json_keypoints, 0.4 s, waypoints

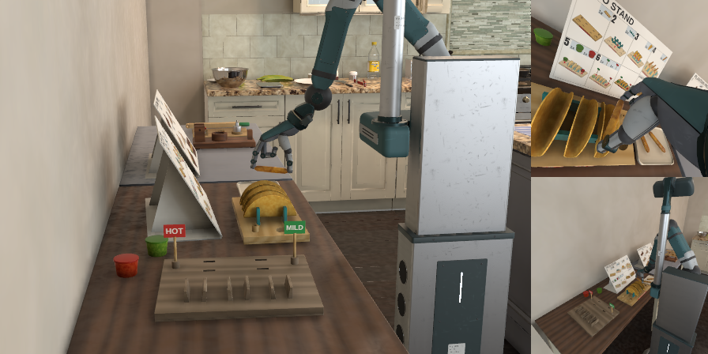R 161 442 149, -8 9 -99, 39 92 5, 63, tips 14 -6 124, 15 100 125, 6 43 68. Base. Camera -1693 693 597, 96 -12 -25, -13 -99 -1
{"arm": {"points": [170.5, 430.8, 268.2, 145.1, 403.6, 146.8, 177.6, 480.0, 151.3], "thumb": [14.3, -6.3, 123.9], "index": [15.5, 100.4, 124.5], "middle": [6.2, 43.3, 68.5]}, "base": [0.0, 0.0, 0.000]}

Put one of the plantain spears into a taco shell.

{"arm": {"points": [75.2, 456.2, 265.0, 74.4, 424.1, 144.4, 78.4, 492.3, 145.6], "thumb": [14.1, 0.0, 125.0], "index": [15.6, 93.9, 125.8], "middle": [6.2, 43.3, 68.4]}, "base": [0.1, 0.0, 0.000]}
